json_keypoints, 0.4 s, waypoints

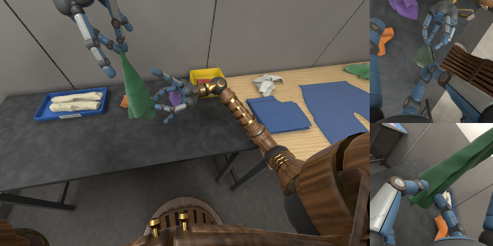R 542 29 212, -18 98 -3, 98 18 0, 23, tips 0 -22 179, 146 0 158, 0 21 178, -146 0 158. L 558 98 443, 0 -34 -94, -17 -93 33, 0, tips 0 4 181, 115 0 177, 2 -11 183, -115 0 177. Base. Head -10 54. Camera 108 -12 648, 58 -10 -81, -17 -99 0
{"right": {"points": [562.8, -89.3, 215.8, 520.5, 25.0, 212.3, 562.8, 32.6, 212.2], "thumb": [0.0, -21.5, 178.5], "index": [145.9, 0.1, 157.6], "middle": [0.3, 21.1, 178.5], "ring": [-145.6, -0.1, 157.8]}, "left": {"points": [557.7, 138.2, 556.2, 556.1, 88.7, 446.4, 559.5, 107.2, 439.8], "thumb": [0.0, 4.5, 181.3], "index": [115.5, -0.1, 177.3], "middle": [1.5, -11.4, 182.7], "ring": [-115.4, 0.1, 177.2]}, "base": [0.0, 0.0, 0.000], "head": [-0.172, 0.942]}

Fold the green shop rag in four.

{"right": {"points": [559.6, -76.4, 215.3, 517.3, 37.9, 211.8, 559.8, 45.5, 211.8], "thumb": [0.0, -21.6, 178.5], "index": [145.6, 0.1, 157.6], "middle": [0.3, 21.4, 178.6], "ring": [-146.3, 0.0, 157.9]}, "left": {"points": [557.8, 138.3, 556.2, 556.2, 88.7, 446.5, 559.6, 107.3, 439.8], "thumb": [0.0, -13.1, 171.4], "index": [115.4, -0.1, 177.3], "middle": [0.2, 15.1, 166.6], "ring": [-115.3, 0.0, 177.3]}, "base": [0.0, -0.1, 0.000]}
